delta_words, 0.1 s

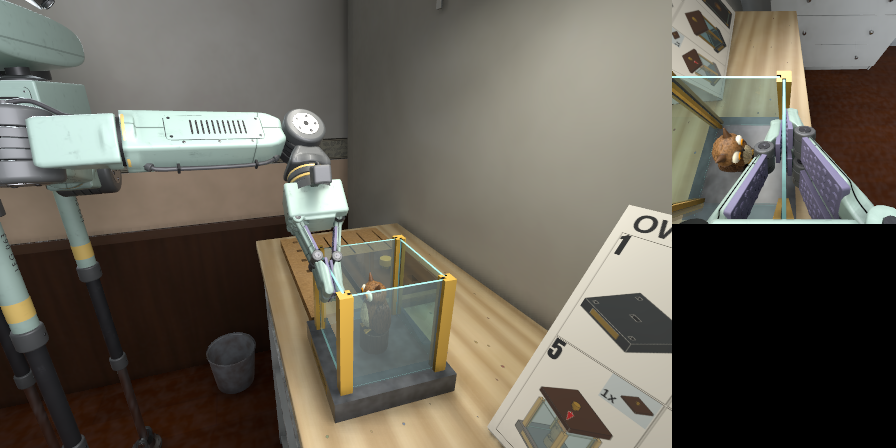R -9 229 380, 20 68 -70, -96 0 -28, 2. Base. Camera 378, 0 35 94, 100 1 0

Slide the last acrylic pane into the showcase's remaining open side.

R open 20 B500500500
